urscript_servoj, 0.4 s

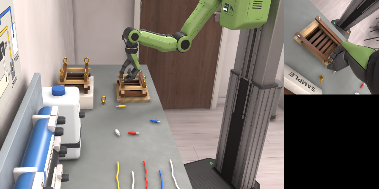R joints 32 -2 76 -108 -170, 586 -172 124, 59 -8 -80, -79 14 -60, 9, tips 16 35 125, 21 58 125, 3 59 127, -10 40 66. Torso joints 871. Base. Camera 1180 1281 784, -39 -81 -43, -91 42 5
servoj([0.5631, -0.0290, 1.3273, -1.8894, -2.9668])
rq_move(231)
set_thumb([0.016, 0.035, 0.125])
set_index([0.021, 0.058, 0.125])
set_middle([0.003, 0.059, 0.127])
set_ring([-0.010, 0.040, 0.066])
set_torso([0.871])
set_base([0.000, 0.000, 0.0000])

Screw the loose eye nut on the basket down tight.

servoj([0.5640, -0.0285, 1.3242, -1.8876, -2.9662])
rq_move(255)
set_thumb([0.016, 0.057, 0.119])
set_index([0.021, 0.050, 0.125])
set_middle([0.004, 0.047, 0.123])
